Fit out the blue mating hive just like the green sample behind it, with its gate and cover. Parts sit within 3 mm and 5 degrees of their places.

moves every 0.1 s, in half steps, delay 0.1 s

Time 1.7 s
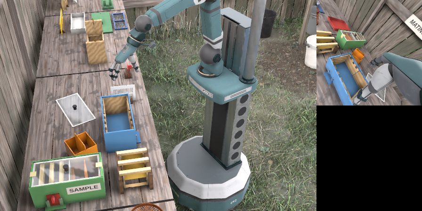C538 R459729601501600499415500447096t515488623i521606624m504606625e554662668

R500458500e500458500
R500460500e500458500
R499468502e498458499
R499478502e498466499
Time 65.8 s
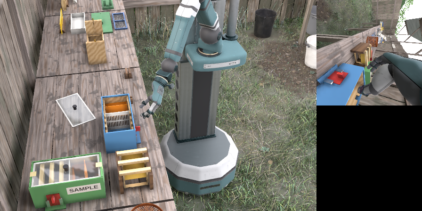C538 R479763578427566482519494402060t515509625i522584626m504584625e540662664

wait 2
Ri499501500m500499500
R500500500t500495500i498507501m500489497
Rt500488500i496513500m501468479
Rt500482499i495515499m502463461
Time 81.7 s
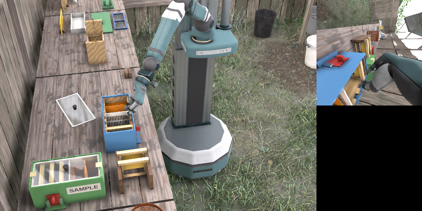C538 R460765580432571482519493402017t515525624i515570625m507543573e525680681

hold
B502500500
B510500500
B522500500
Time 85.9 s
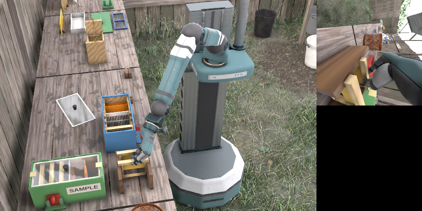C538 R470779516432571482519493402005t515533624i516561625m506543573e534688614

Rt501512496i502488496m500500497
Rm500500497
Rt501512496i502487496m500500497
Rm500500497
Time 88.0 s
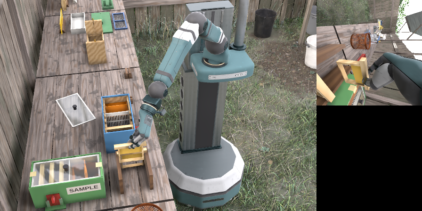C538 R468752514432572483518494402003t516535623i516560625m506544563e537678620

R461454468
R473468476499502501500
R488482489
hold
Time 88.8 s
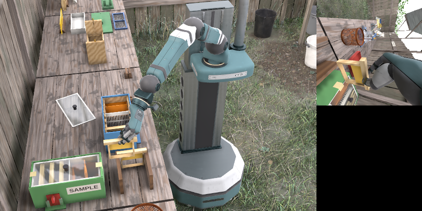C538 R461742508432571484517493402003t516535623i516560625m506544563e534683618

B483500500
R500498503500500500500 B471500500
Rt502512496m500501500 B460500501
B450500501
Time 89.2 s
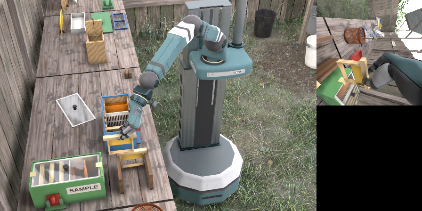C538 R459742516432571484517494402003t516535623i516560625m506545563e533683624

B443500501
B438500501
B435500501
B435500501
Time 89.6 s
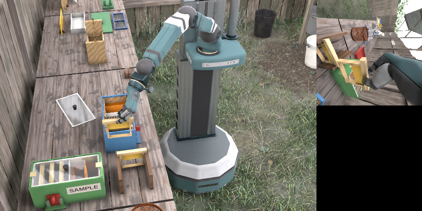C538 R455742541432571483517494402003t516535623i516560625m506545562e529683648

B438500501
B442500501
B449500500
B457500500
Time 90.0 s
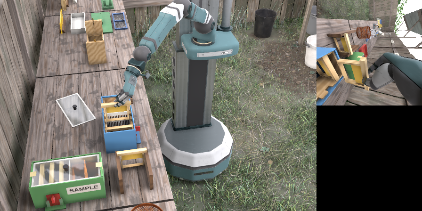C538 R451742567432571483517493402003t516535623i516560625m506545562e524683674

B468500500
B480500500
hold
hold
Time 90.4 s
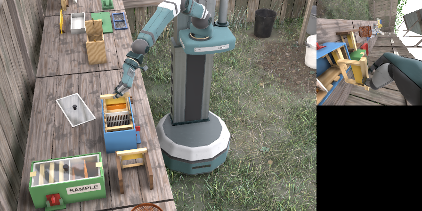C538 R449742579432571483517493402003t516535623i516560625m506545562e521683689

hold
hold
hold
hold
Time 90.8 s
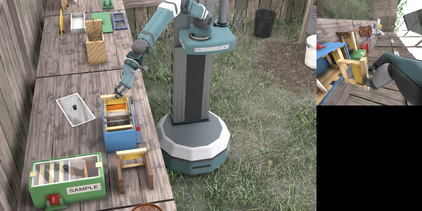C538 R449742578432571483517493402003t516535623i516560625m506545562e521683689

hold
R502518489500498500500
R506540478501496501500
R507566477500496503500
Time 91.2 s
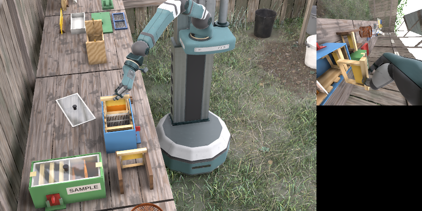C538 R449745577432571483518494402003t516535623i516560625m506545562e521684688

R505580483
R501584493
R500578497
R500562500
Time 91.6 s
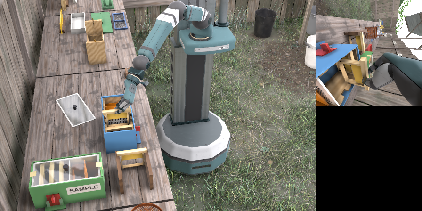C538 R450762574432571482520494402003t516535623i516560625m506545562e519692683

R500542500
R500522500
R500506500
hold
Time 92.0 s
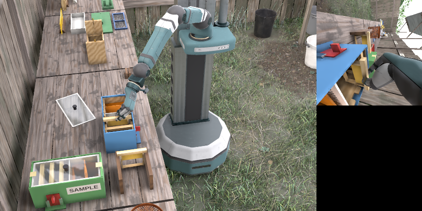C538 R449769574431570482520494402003t516535623i516560625m506545562e518697681

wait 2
R501506499
R503512500501498501500
R503514500
R503514500
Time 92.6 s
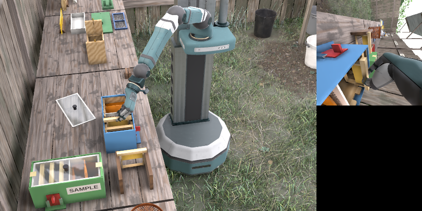C538 R450771574431570482520494402003t516535623i516560625m506545562e518697681

R503514500
R500516500
R499520501
R500518500499502499500t501509498i501490497
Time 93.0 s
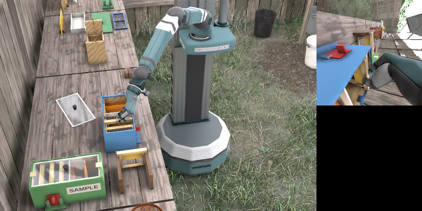C538 R450774574431570482520495402003t516534623i516560625m506545562e518699680

R500512500t500503499i500497499
R500504500500500500500t500499500i500501500
hold
R499500501t500501500
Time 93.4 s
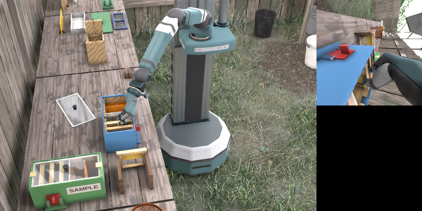C538 R450776574431570482520494402005t516533624i516561625m506545562e517700680

Ri500499500
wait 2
Rt500501499i500498499
R500496500
R500476500i500497499
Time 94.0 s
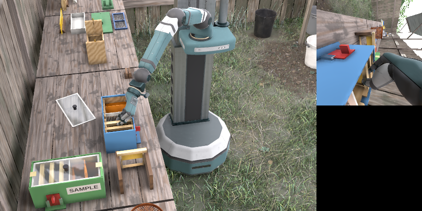C538 R450776574431570482520494402006t516533624i516562625m506545563e517700680

R502456504
R511450529503500500500t499500500i499500500m500498511
R520458558506500500500t500502500i500499500m500499505
R527474581506500500500t500501500i500499500m500501500
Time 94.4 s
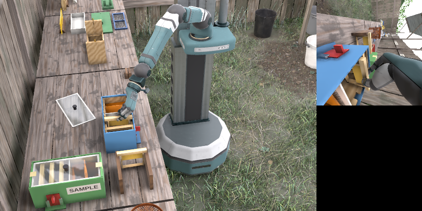C538 R451769576431571482520495402005t516533623i516562625m506544565e519693683

R531490590506500500500t500499500i500501500m500500497
R526496575506500500500t500494500i500505500m500500498
R517498553506500500500t500493500i500506500m500500502
R507500528t500494501i500505501m500501503
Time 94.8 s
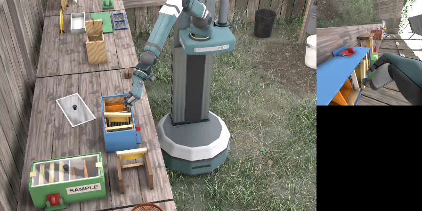C538 R457765593431571485520498402007t516531624i516563625m506544566e523678692

Rt499496501i499503501m500501504
Rm500501503
Rm500500502
Rm500500502
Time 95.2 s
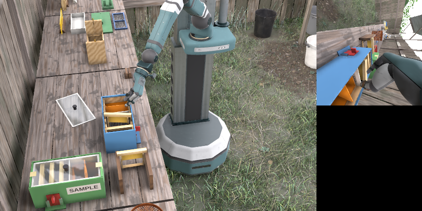C538 R458765597431571486520500402017t515525625i515569626m507545570e524676694

R500500500
Rm500500502
R494498513499502499500
R483492531499506499500
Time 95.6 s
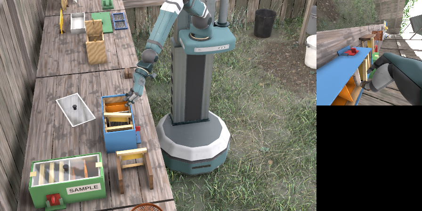C538 R458765597431571486520500402018t515524625i515569626m507545572e524676694

R469486553496510499500m500499501
R459482569493514499500
R457482572493516499500m500499501
R458482570496514499500
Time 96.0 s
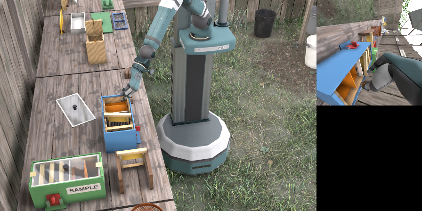C538 R452763607431571489512497401017t515524625i515569626m507544573e523671700

R465484557497512500500
R472488542497510500500
R483494525
hold
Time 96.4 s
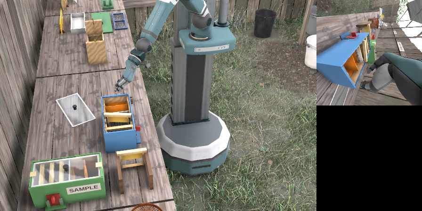C538 R445759619430571493503493400017t515524625i515569626m507544574e523667706

hold
hold
hold
B505500500
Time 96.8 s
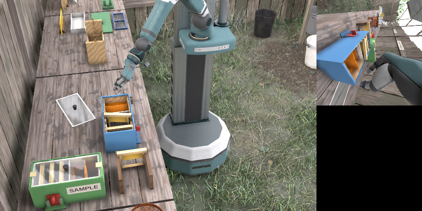C538 R444759621430571494502493400017t515524625i515569626m507544574e522667706

B518500500
B533500500
B546500500
B554500499
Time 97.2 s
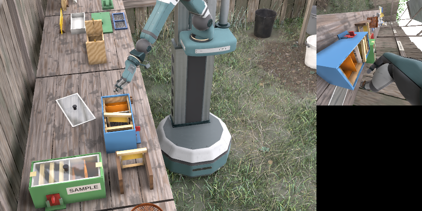C538 R446759614430571493502493400017t515524625i515569626m507544574e524667699

B557500499
R500500500 B553500499
B545500500
B534500500
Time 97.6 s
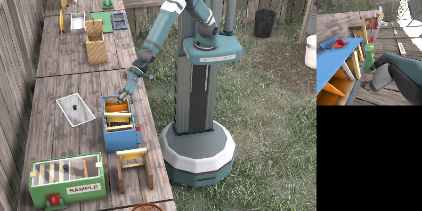C538 R450760590430571494502494400017t515524625i515569626m507544574e528667676

B519500500
hold
hold
hold
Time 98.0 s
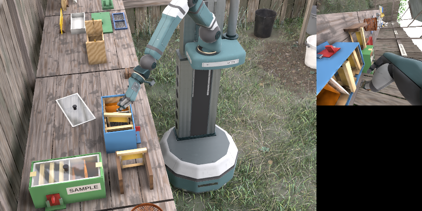C538 R452760581430571494502494400017t515524625i515569626m507544574e530667667

hold
hold
hold
hold
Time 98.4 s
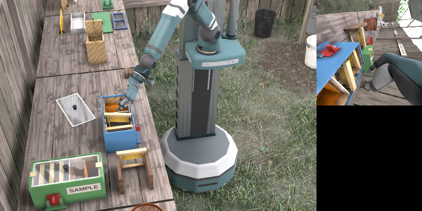C538 R452759581430571494502494400017t515524625i515569626m507544574e530667667

hold
hold
hold
R493518502500504497500
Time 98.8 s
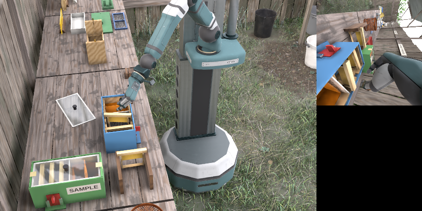C538 R452759581430571494502493400017t515524625i515569626m507544574e530667667

R485536505500506492500
R483548507500508492500
R488548505500506494500t500502500i500499500
R494542503
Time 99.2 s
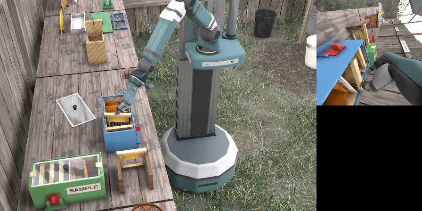C538 R449767582433574497498493400017t515525625i515569626m507544574e527670665

R499530501
R500516500
hold
hold
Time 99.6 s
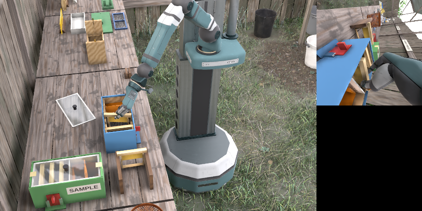C538 R448773583434575497497493400015t515526625i515568626m507544574e524674662

hold
Rt500505500i500494500
hold
Rt500505500i501493500
Rt500505500i501493500
Rt500505500i501493500
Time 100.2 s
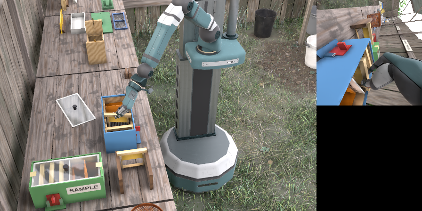C538 R448773583434575497497493400007t515531625i515562626m507544574e524674662

Rt500501499i500497499
Rt500507498i501492497m500500499
Rt501513496i502487495m500500497
Rt502517494i503485494
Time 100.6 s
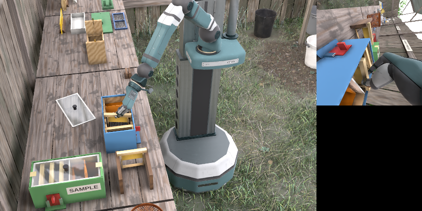C538 R449773583434575497497493400005t515532625i516559626m507544574e524674662

Rm500500497
Rt502517494i503484494m500500497
Rm500500497
Rm500500497
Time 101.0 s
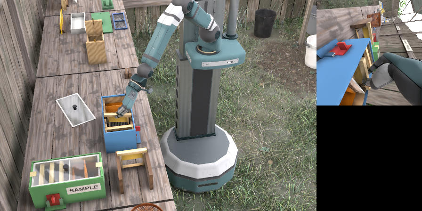C538 R448773583434575497497493400003t515533624i517559626m507544570e524674662

hold
Rm500500497
R501488501
R501468501t502516495m500500497
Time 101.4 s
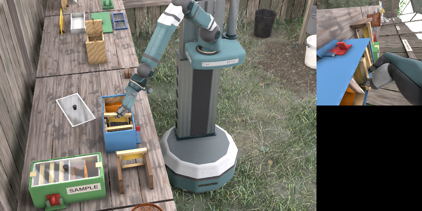C538 R448773583434575497497493400003t515534624i517559626m507544566e524674662

R500442500
R500416500
R501404487501500499500m500501499
R501406463501496499500
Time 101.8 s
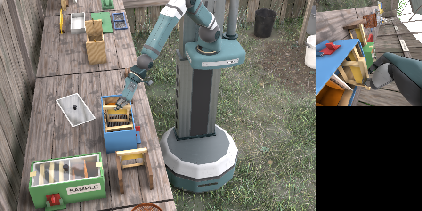C538 R448759582434575497497493400003t515534624i517559626m507544563e528668666

R499432429500492500500
R498470398500490500500
R498494377500488500500
R499502370499488501500
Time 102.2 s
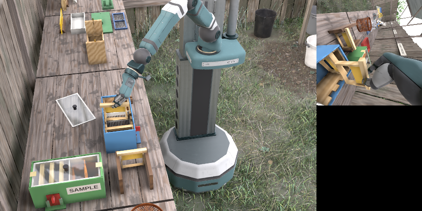C538 R448747565435575494503494400003t515534624i517559626m507545563e529670663

R501502377499488501500
R501502388499490501500
R502502408499492501500
R502502432499494501500
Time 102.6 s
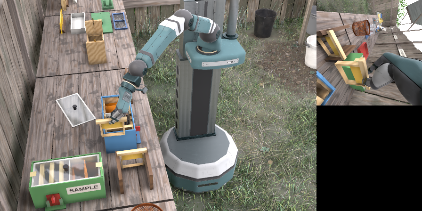C538 R448747540435575489511495401003t515534624i517559626m507545563e524688648

R502500459
Rt503516495
hold
R503500500
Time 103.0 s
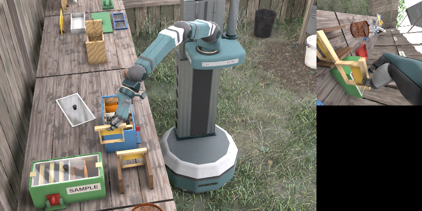C538 R448747533435575487513494401003t516534624i517559626m507545563e522699642

R501500499
hold
hold
B496500500
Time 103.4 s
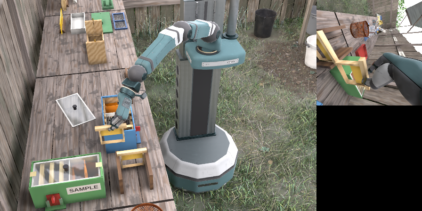C538 R448747532435575487513494401003t516534624i517559626m507545563e523699642

B486500500
B472500500
B458500501
B448500501
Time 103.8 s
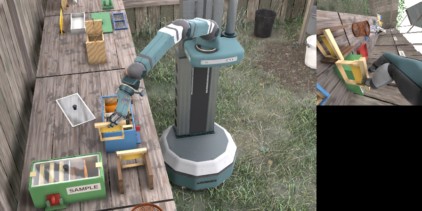C538 R446747540435575487513494401003t516534624i517559626m507545563e521699648

B442500501
B442500501
B446500502
B454500502
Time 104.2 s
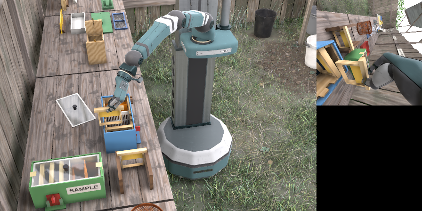C538 R443747562435575487513494401003t516534624i517559626m507545563e517699671

B465500501
B479500500
hold
Rt504516495
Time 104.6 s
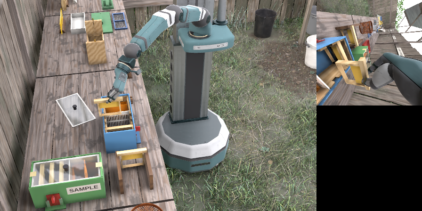C538 R440747578435575486513494401003t516534624i517559626m507545563e515699687

hold
hold
hold
hold
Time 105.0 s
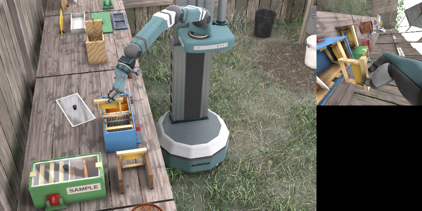C538 R440747577435575487513494401003t519534624i517559626m507545563e514699687

hold
Rt500516495
hold
hold
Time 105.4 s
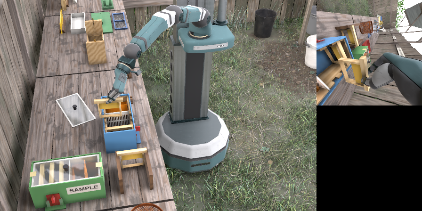C538 R440747577435575487513494401003t518534624i517559626m507545563e514699687

R520504493503494503500
R536512487507488507500
R543534485509486508500
R539558487509488505500
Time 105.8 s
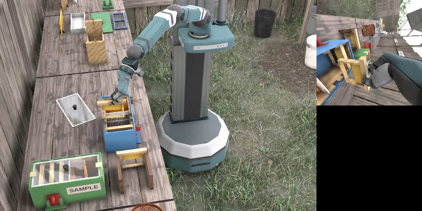C538 R445749575433573485519498402003t518534624i517559626m507545563e516698686

R521574492504492504500
R506578497503496503500
R500566500503496503500
R500544500
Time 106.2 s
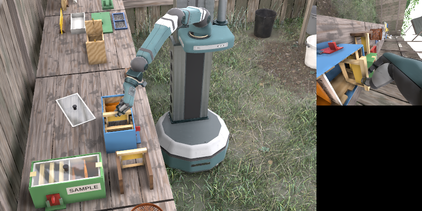C538 R449765574432572485524502403003t518534624i517559626m507545563e517702684

R500522500500498503500
R500506500
hold
hold
